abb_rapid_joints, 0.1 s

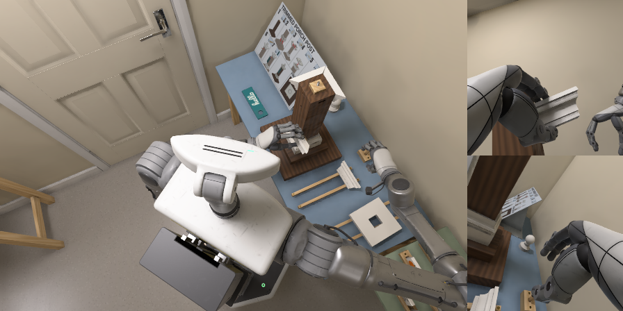R joints 23 81 -61 112 -35 -5 104, 543 -300 857, 30 22 -93, 76 54 37, 54, tips 13 16 134, 25 86 135, 7 86 136, -12 87 132. L joints -10 15 -42 122 -38 8 58, 426 -42 975, 53 -80 -28, -34 10 -94, 41, tips 14 -22 134, 25 -79 135, 7 -78 135, -11 -79 131. Torso joints 718. Base. Camera -39 -141 1997, 27 25 -93, 51 -85 -8
T_ROB_R: MoveAbsJ [23.0,80.9,-61.3,112.1,-35.1,-5.5,103.9], vmax, fine, tool0;
T_ROB_R: g_MoveTo 53.8;
T_ROB_R: Set_thumb [12.9,16.0,134.3];
T_ROB_R: Set_index [24.7,85.8,135.3];
T_ROB_R: Set_middle [6.7,86.2,135.7];
T_ROB_R: Set_ring [-11.7,86.6,131.7];
T_ROB_L: MoveAbsJ [-10.0,15.1,-42.0,121.7,-37.9,7.8,57.8], vmax, fine, tool0;
T_ROB_L: g_MoveTo 40.6;
T_ROB_L: Set_thumb [13.8,-21.7,134.2];
T_ROB_L: Set_index [25.1,-78.6,135.4];
T_ROB_L: Set_middle [7.0,-78.4,135.2];
T_ROB_L: Set_ring [-11.0,-79.1,131.4];
Set_torso [718.3];
Set_base [0.0,0.0,0.0];

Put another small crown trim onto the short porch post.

T_ROB_R: MoveAbsJ [23.2,80.9,-61.5,112.1,-35.1,-5.6,103.9], vmax, fine, tool0;
T_ROB_R: g_MoveTo 53.6;
T_ROB_R: Set_thumb [12.8,16.0,134.3];
T_ROB_R: Set_index [24.7,86.0,135.3];
T_ROB_R: Set_middle [6.7,86.5,135.6];
T_ROB_L: MoveAbsJ [-10.3,11.8,-33.7,121.0,-34.4,20.3,53.7], vmax, fine, tool0;
T_ROB_L: g_MoveTo 25.9;
T_ROB_L: Set_thumb [14.9,-41.9,130.1];
T_ROB_L: Set_index [24.0,-67.8,133.3];
T_ROB_L: Set_middle [6.8,-71.6,133.4];
T_ROB_L: Set_ring [-11.8,-77.1,130.4];
Set_base [-0.1,0.0,0.0];
